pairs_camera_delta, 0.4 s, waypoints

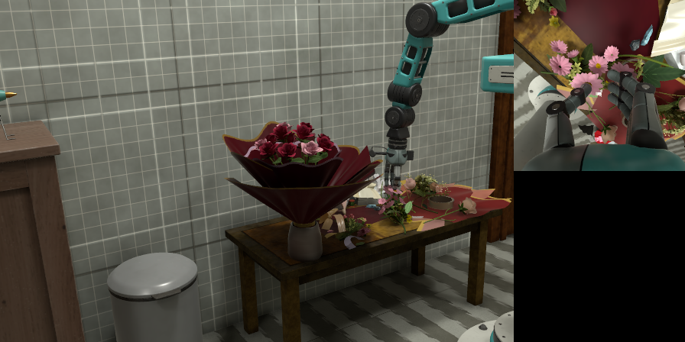R 455 44 1639, -1 96 26, 8 -26 96, 22, tips 0 -18 122, 19 18 123, 0 18 123, -19 18 123. Camera 604, -6 -97 -25

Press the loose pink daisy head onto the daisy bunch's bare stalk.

position x=+1 y=+7 z=+1 rotation rx=+0.2 ry=+0.1 rz=-0.3 grip=+3 thumb thumb_x=+0 thumb_y=-3 thumb_z=+2 index index_x=+0 index_y=+0 index_z=+0 middle middle_x=+0 middle_y=+0 middle_z=+0 ring ring_x=+0 ring_y=+0 ring_z=+0
